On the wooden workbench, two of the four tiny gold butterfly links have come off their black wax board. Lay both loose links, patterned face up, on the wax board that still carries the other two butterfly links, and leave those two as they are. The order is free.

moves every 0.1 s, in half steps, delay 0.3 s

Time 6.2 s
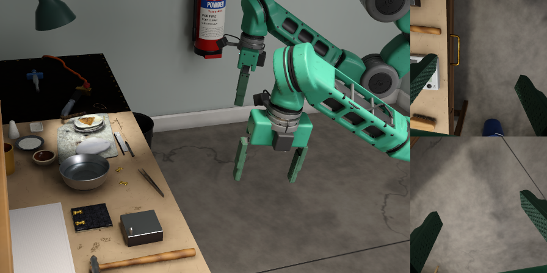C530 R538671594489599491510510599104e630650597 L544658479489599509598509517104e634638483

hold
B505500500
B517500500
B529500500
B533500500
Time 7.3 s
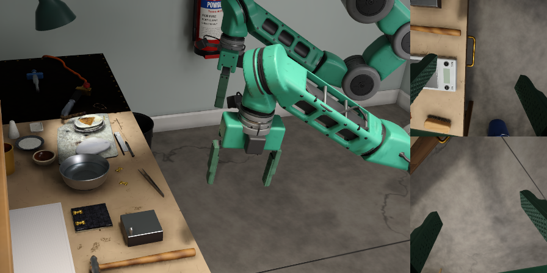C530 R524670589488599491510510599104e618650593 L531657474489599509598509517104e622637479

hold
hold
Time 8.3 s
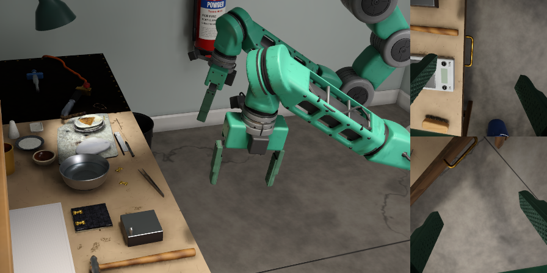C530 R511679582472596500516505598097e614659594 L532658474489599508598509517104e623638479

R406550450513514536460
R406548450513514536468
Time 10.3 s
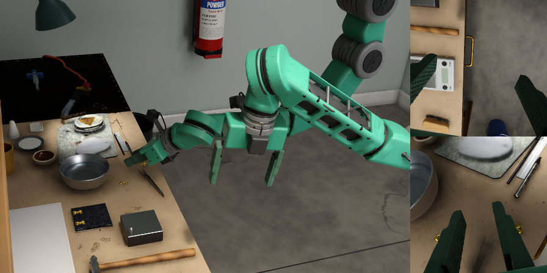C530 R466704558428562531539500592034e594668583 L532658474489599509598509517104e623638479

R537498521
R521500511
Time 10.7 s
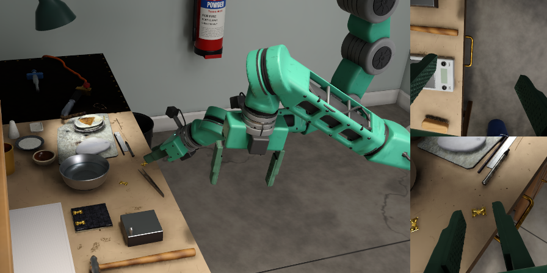C530 R478704564428562531539500592034e605670590 L532658474489599509598509517104e623638479

hold
R500500500
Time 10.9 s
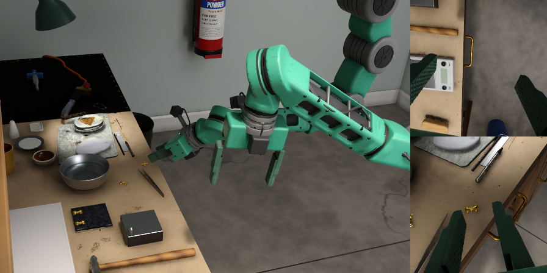C530 R480704565428562531539500592034e608670591 L532658474489599509598509517104e623638479

R503500499
R502500496 B500498500
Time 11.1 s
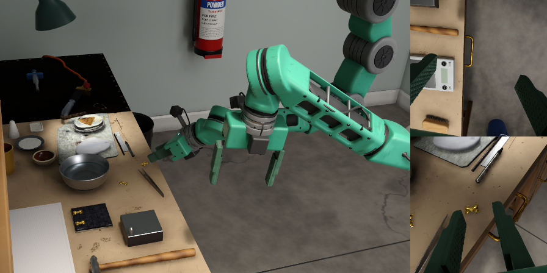C530 R479704565428562531539500592034e608670591 L532658474489599509598509517104e623638479

R502500495 B501497500
R504500495 B501496500
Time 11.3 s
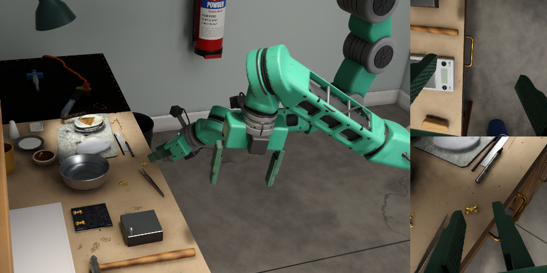C530 R480704565428562531539500592034e608670591 L532658474489599509598509517104e623638479

R506500492 B502495500
R509500489 B502494500
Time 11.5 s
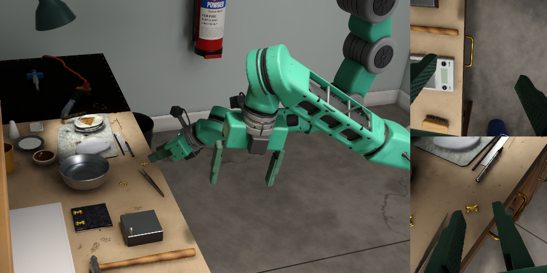C530 R480704564428562531539500592034e607670591 L532658474489599508598509517104e623638479

R509500489 B502493500
R510500487 B502492500
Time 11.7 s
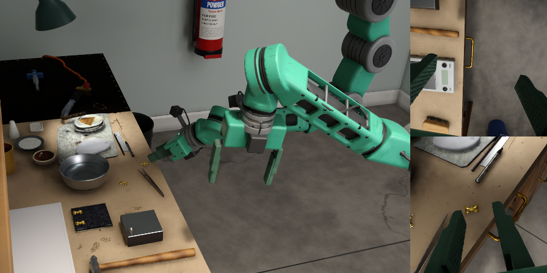C530 R480704565428562531539500592034e607670592 L531658475489599509598509517104e622638480

R511500485 B503491501
R513500481 B504490501
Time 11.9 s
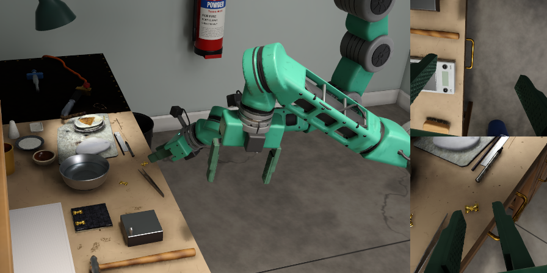C530 R480704564428562531539500592034e606670593 L531658476489599509598509517104e621638481

R513498480 B504489500
R515500480 B504489500
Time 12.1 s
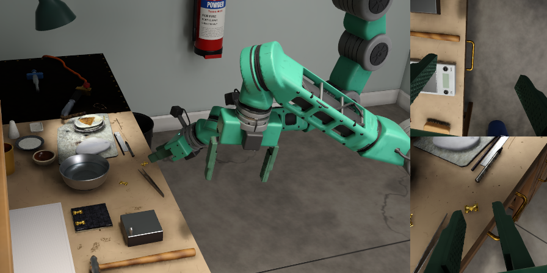C530 R480704565428562531539500592034e606670595 L529658478489599509598509517104e620638482

R518500479 B504488500
R517500477 B504487500
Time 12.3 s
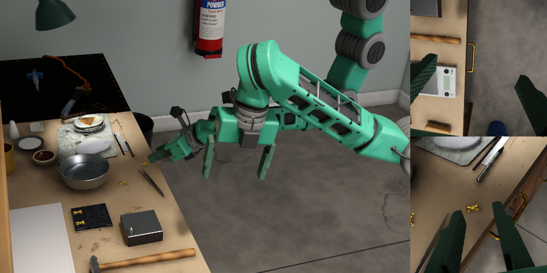C530 R480704564428562531539500592034e604670596 L528658479489599509598509517104e619638484

R518500475 B504486501
R517500477 B504486501
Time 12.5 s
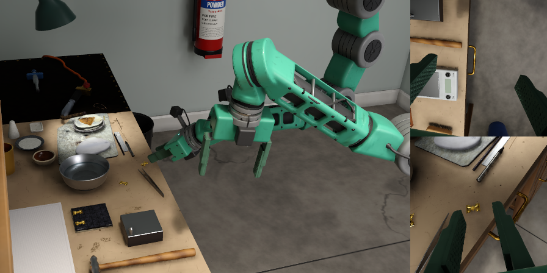C530 R480704564428562531539500592034e603670598 L526658482489599509598509517104e617638486

R519500476 B505485500
R520500474 B505485500
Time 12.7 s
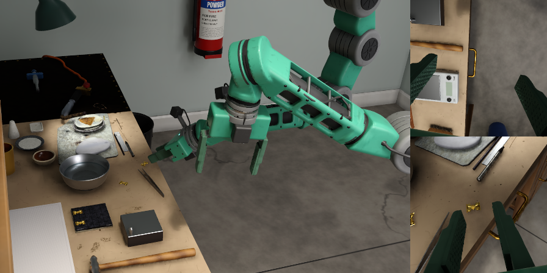C530 R480704564428562531539500592034e601670601 L525658483489599508598509517104e615638488

R518500473 B505485501
R519500471 B505484501
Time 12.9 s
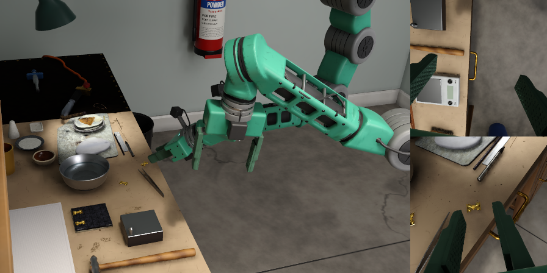C530 R480704564428562531539500592034e599670603 L523658486489599509598509517104e614638491

R522500470 B505484500
R520500474 B505484500
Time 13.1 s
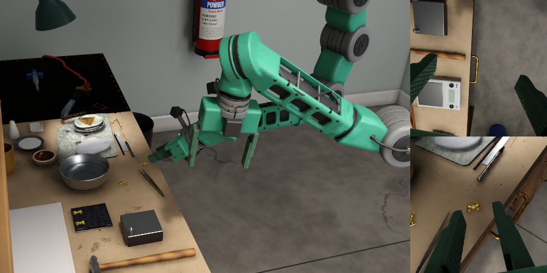C530 R480704564428562531539500592034e597670606 L520658489489599509598509517104e611638494

R523502473 B505483500
R522500470 B505483501
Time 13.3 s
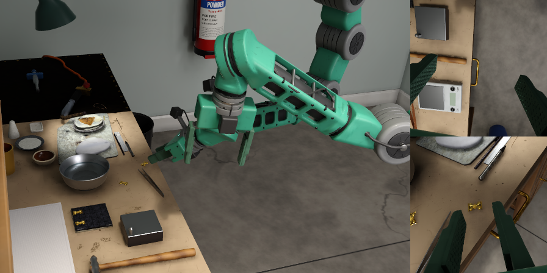C530 R480704563428562531539500592034e594670608 L518658492489599508598509518104e609638496

R521500472 B506484501
R521500472 B506485500
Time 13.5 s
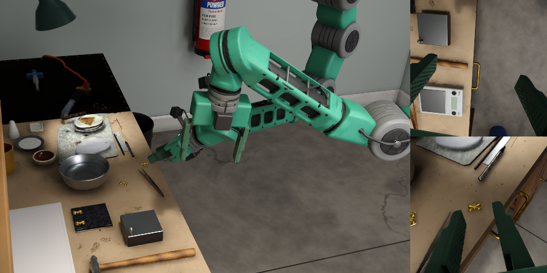C530 R480704563428562531539500592034e592670611 L516658494489599509598509517104e607638499

R519500471 B505485500
R520500474 B505484500
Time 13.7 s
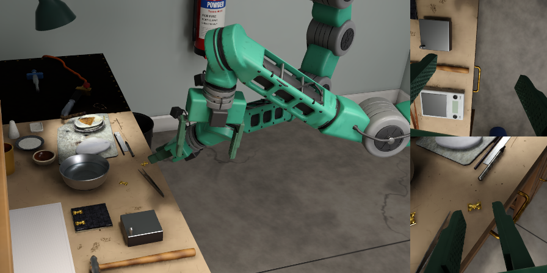C530 R480704563428562531539500592034e589669613 L514658498489599509598509518104e605638503

R522500475 B505484501
R520500476 B505485501
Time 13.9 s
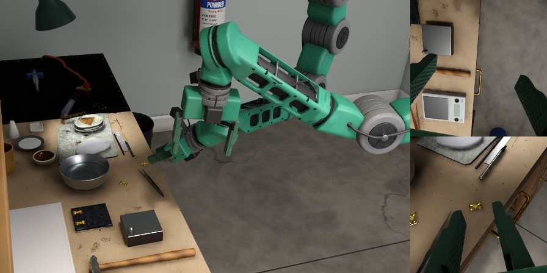C530 R480704563428562531539500592034e587669615 L511658501489599508598509518104e602638505

R516500474 B504487500
R518502475 B504487500
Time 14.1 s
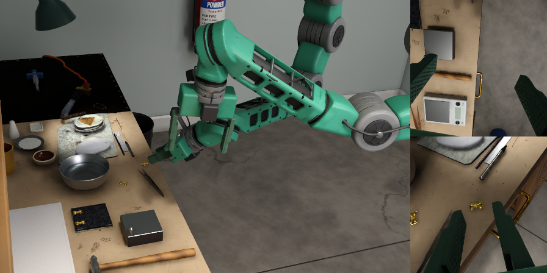C530 R480704563428562531539500592034e584669617 L510658503489599508598509518104e600638508

R519500478 B504487500
R515500481 B504488501
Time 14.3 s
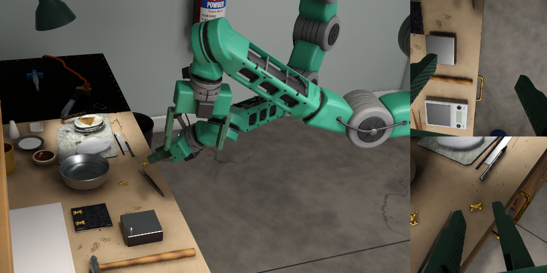C530 R480704563428562530539500592034e582669619 L508658506489599509598509518104e598638511

R513500482 B504489500
R515500481 B503489500
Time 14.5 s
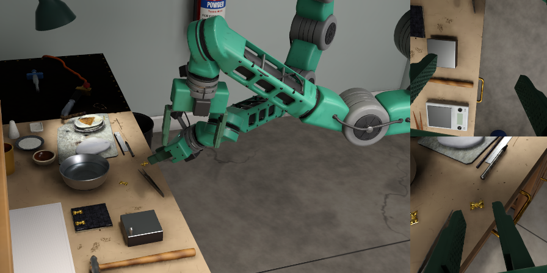C530 R480704562428562530539500592034e579669621 L506658508489599508598509518104e596638513

R514500482 B503490500
R513500486 B503492501
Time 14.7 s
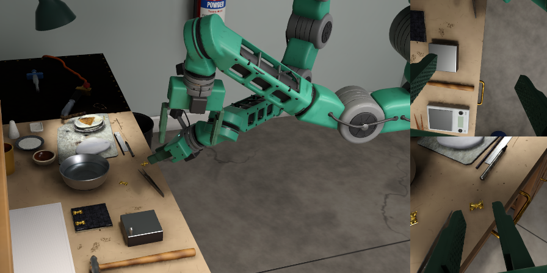C530 R480704563428562531539500592034e577669622 L504658510489599509598509518104e595638515

R508500486 B502493500
R508500486 B502493500
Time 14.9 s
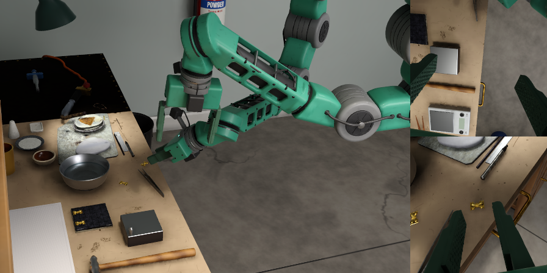C530 R480704562428562530539500592034e576669623 L502658512489599508598509518104e593638517

R508500493 B501494500
R505500494 B501496500
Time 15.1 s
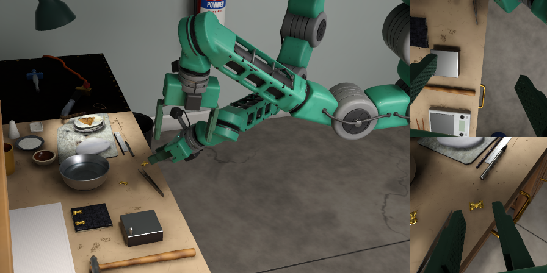C530 R480704562428562530538500592034e574669624 L501658514489599509598509518104e592638519

R505500494 B500497500
B500498500
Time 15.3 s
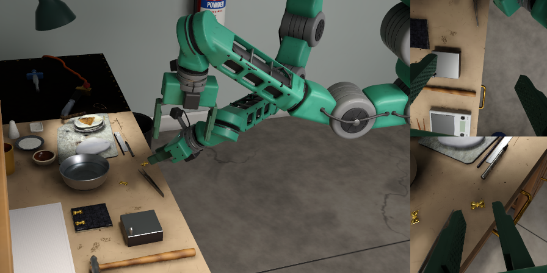C530 R480704562428562530539500592034e573669624 L500658515489599508598509518104e591638520

R503500499
hold
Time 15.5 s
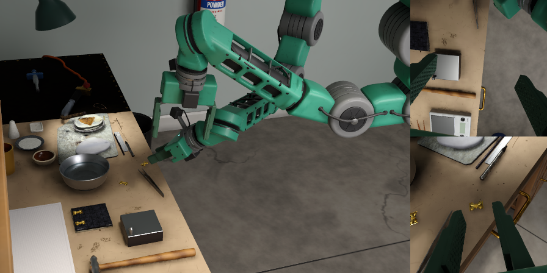C530 R480704562428562530539500592034e572669625 L500658516489599509598509518104e591638521

hold
hold
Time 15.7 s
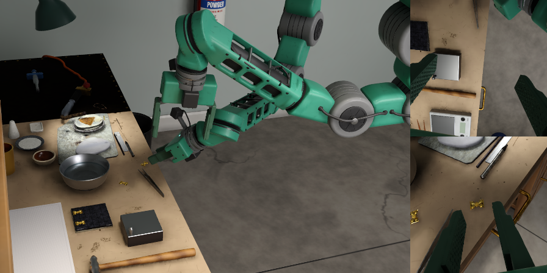C530 R480704562428562530538500592034e572669625 L500658516489599508598509518104e590638521

hold
R500498500500498500487 L501500498
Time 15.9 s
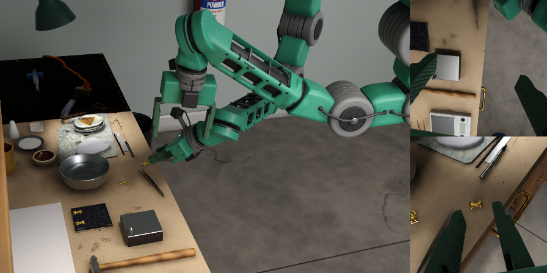C530 R480704562428562530539500592034e572669625 L500658516489599508598509518104e590638521

R497490501501492498500 L505500478500494500500
R497482501502484495500 L509500456500488500500
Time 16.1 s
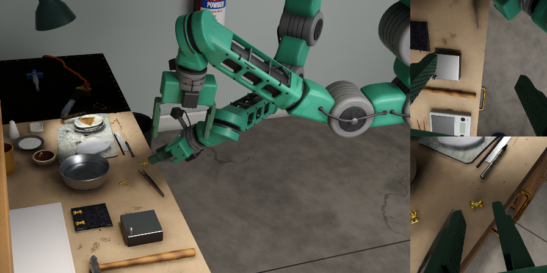C530 R480704562428562530539500592034e572669625 L500658516489599508598509518104e590638521

R495478502503478493500 L514500434500484500500
R495480502504472491500 L517500418500480500500
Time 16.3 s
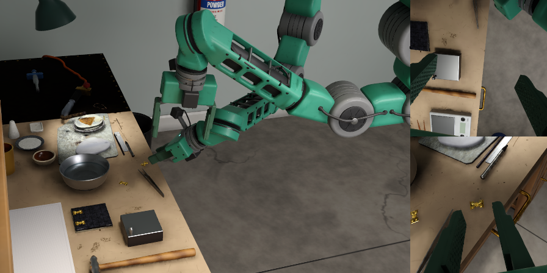C530 R480703562428562530537500593034e572669625 L500658515489599508598509518104e590638521

R493486501502468490500 L522500407500476500500
R493494501503466488500 L521498404500476500500
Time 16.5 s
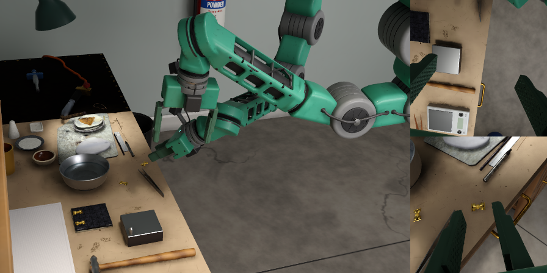C530 R480701562427564525531498595031e573669627 L501658510489599508597509523104e591638520

R495498502505464489500 L517498418500480500500
R495500502505464489500 L514500436498484499500
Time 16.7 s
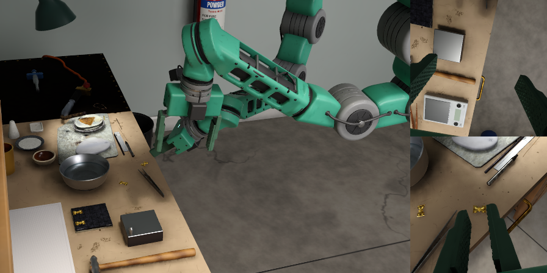C530 R479699562427566518520495598021e574669630 L503658500488599507595509531104e592638518

R494502504503464488500 L511502452498486499500
R494502504503466488500 L509500465498490499500
